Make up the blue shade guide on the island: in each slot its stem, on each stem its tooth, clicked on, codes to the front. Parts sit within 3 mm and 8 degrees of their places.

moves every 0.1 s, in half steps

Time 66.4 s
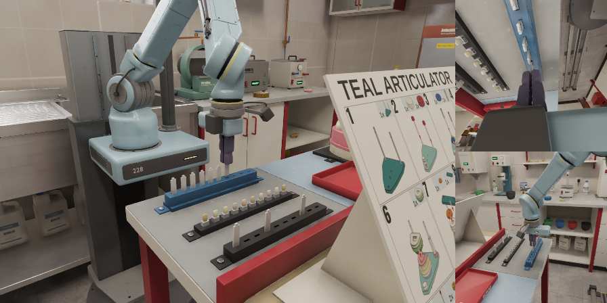C519 R499556399499600500439500579002e481453459

R500508500
R500510500
R500510500
R500512500
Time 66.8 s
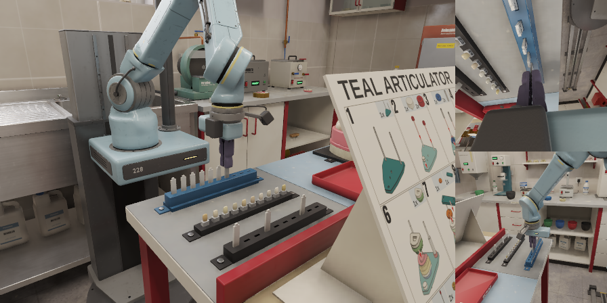C519 R499558399499600500439500579002e482454459

R500512500
R500512500
R500512500
R500510500
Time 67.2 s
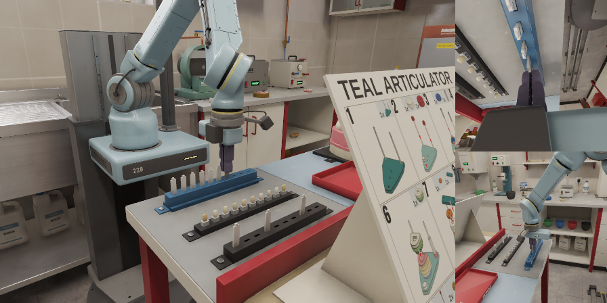C519 R499561399499600500439500579002e483455458

R500508500
R500506500
hold
hold
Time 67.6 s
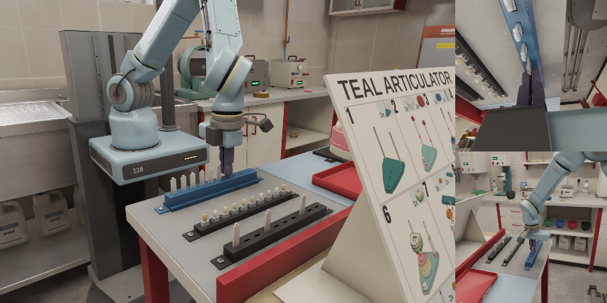C519 R499562399499600500439500579002e484456457

R500500500500500500510
R500500500500500500508
hold
hold
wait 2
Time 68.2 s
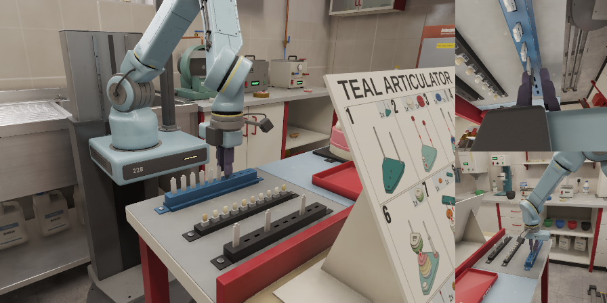C519 R499562399499600500439500579014e484456457

R501486498
R502472496
R501462494
R501460485
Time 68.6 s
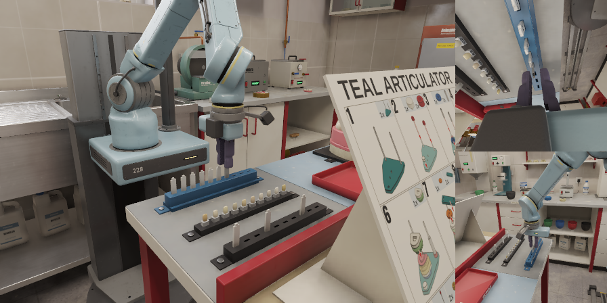C519 R499557398499600500439500579014e482453459

R503472465
R504488441
R505498419
R507500406
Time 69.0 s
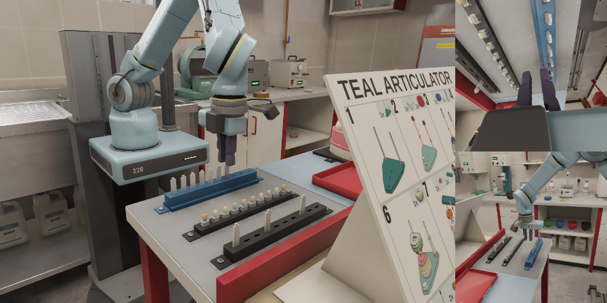C519 R500553386499600500439500579014e482457452

R507502402
R506502399
R506500399
R508500400
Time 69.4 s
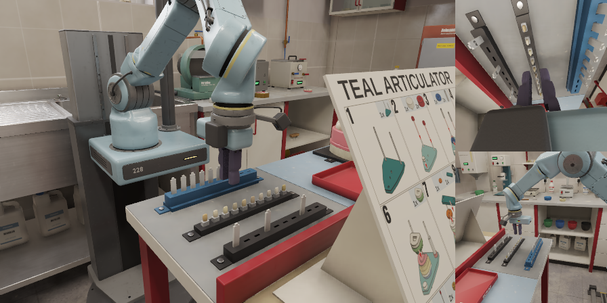C519 R501553365499600500439499579014e483468437

R506502408
R504502416
R505504430
R504510450
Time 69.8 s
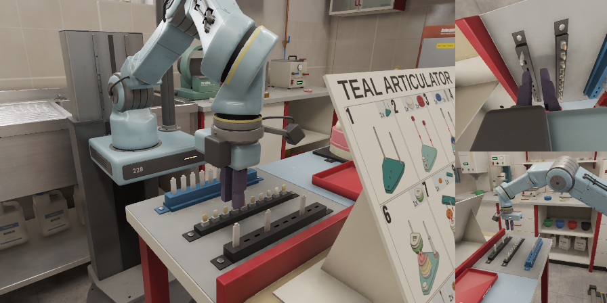C519 R502553346499600500439499579014e482481423

R503516472
R502520488
R499514497
hold
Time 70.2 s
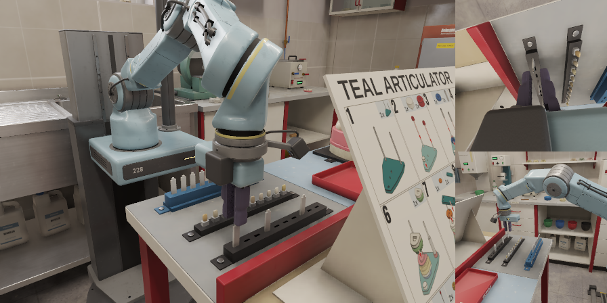C519 R502557343499600500439499579014e481486419

R500498500
hold
hold
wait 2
R500510500
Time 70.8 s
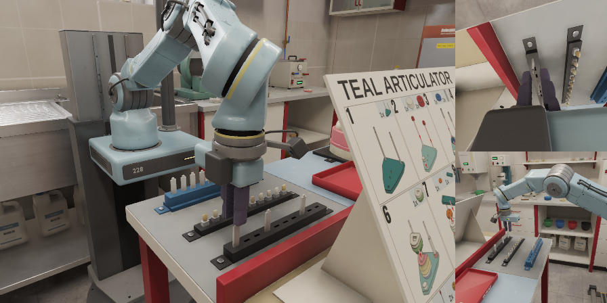C519 R502557343499600500439500579014e481486419

R499520502
R499526502
R499524502
R499520502
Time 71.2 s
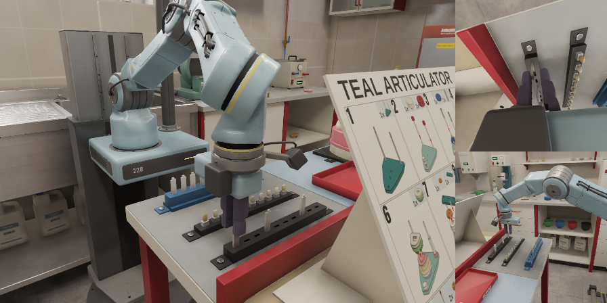C519 R502561343499600500439500579014e482487419

R498514504
hold
hold
R500500500500500500486
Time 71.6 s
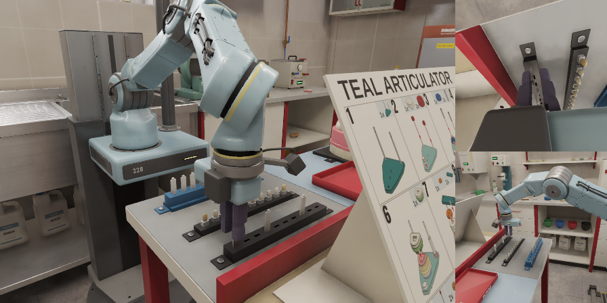C519 R502563343499600500439500579014e482488419

hold
hold
hold
hold
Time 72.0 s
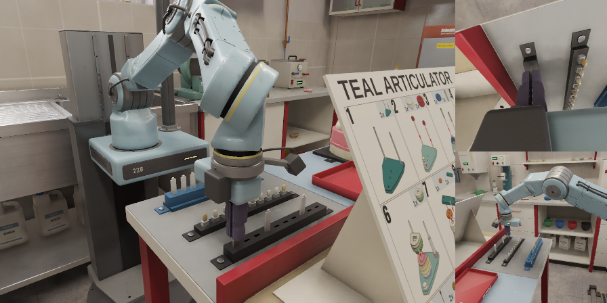C519 R502563343499600500439500579002e482488419

hold
R500480500
R499458502
R500444509
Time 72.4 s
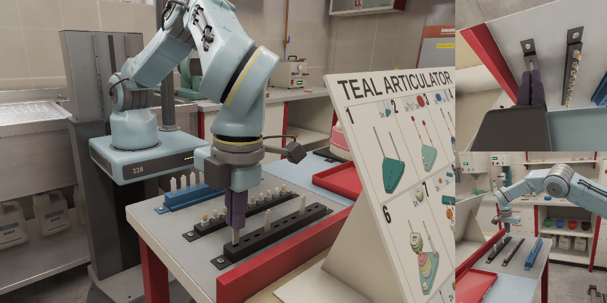C519 R502557344499600500439500579002e481486420

R501448519
R502464539
R501480562
R501492584
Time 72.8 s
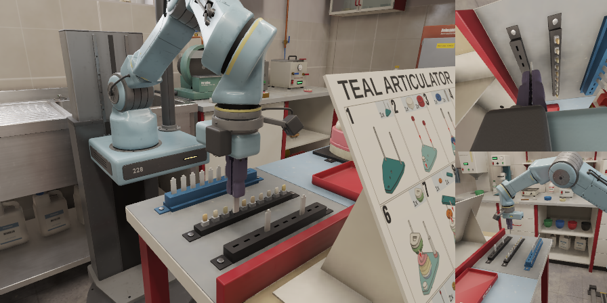C519 R502551352500600499439500579002e482476427

R501498600e515438578
R502500607e512442583
R500498606
R500498606
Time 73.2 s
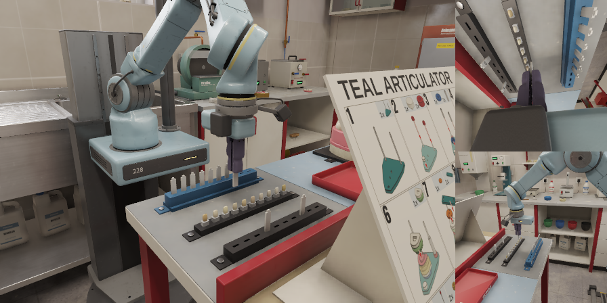C519 R502550377500600499439500579002e484462445

R501500605
R502502598
R501502589
R500508568
